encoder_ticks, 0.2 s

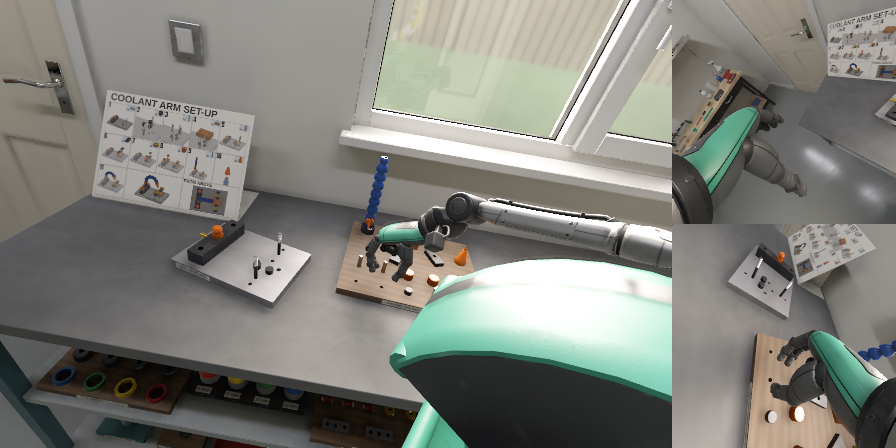R joints 87 128 -95 112 111 -38 -32, 300 -570 74, 0 -1 -100, 100 5 0, 35, tips 15 22 125, 24 72 126, 7 72 125, -10 40 66, -21 39 60. L joints 121 -4 -49 55 51 -112 45, 555 -38 489, 0 0 -100, -100 0 0, 96, tips 15 12 123, 21 -106 124, 4 -106 125, -13 -107 122, -28 -104 102. Torso joints 201. Base. Head -53 26. Camera 135 -74 490, 45 -72 -53, -79 -60 14
3035,3509,963,3322,3306,1613,1689,35,15,22,125,24,72,126,7,72,125,-10,40,66,-21,39,60,3429,2008,1489,2675,2624,776,2559,96,15,12,123,21,-106,124,4,-106,125,-13,-107,122,-28,-104,102,201,0,0,2048,1441,2348

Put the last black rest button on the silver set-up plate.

3114,3533,925,3243,3409,1494,1448,35,15,22,125,24,72,126,6,71,125,-10,40,66,-21,39,60,3427,2008,1488,2675,2623,777,2559,96,15,12,123,21,-106,124,4,-106,125,-13,-107,122,-28,-104,102,201,0,0,2048,1441,2347
